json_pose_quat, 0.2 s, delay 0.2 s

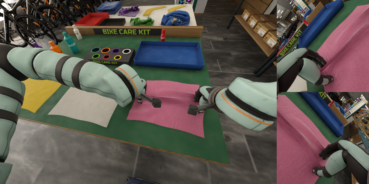R 500 -118 13, 0 0 -100, 100 0 0, 32, tips 13 18 104, 18 62 105, 4 62 105. L 505 88 13, 0 0 -100, -100 0 0, 33, tips 13 -17 105, 18 -62 105, 4 -63 105. Base. Camera 270 21 360, 58 20 -79, 21 -97 -8
{"right": {"position": [0.500, -0.118, 0.013], "rotation": [0.000, 0.707, 0.707, 0.000], "gripper": 0.032, "thumb": [0.013, 0.018, 0.104], "index": [0.018, 0.062, 0.105], "middle": [0.004, 0.062, 0.105]}, "left": {"position": [0.505, 0.088, 0.013], "rotation": [0.000, -0.707, 0.707, -0.001], "gripper": 0.033, "thumb": [0.013, -0.017, 0.105], "index": [0.018, -0.062, 0.105], "middle": [0.004, -0.063, 0.105]}, "base": [0.000, 0.000, 0.000]}

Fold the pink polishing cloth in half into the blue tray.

{"right": {"position": [0.501, -0.118, 0.010], "rotation": [0.000, 0.707, 0.707, -0.002], "gripper": 0.000, "thumb": [0.016, 0.047, 0.094], "index": [0.017, 0.042, 0.100], "middle": [0.004, 0.053, 0.102]}, "left": {"position": [0.506, 0.089, 0.009], "rotation": [-0.001, -0.708, 0.707, 0.001], "gripper": 0.000, "thumb": [0.016, -0.050, 0.094], "index": [0.017, -0.040, 0.099], "middle": [0.004, -0.052, 0.102]}}
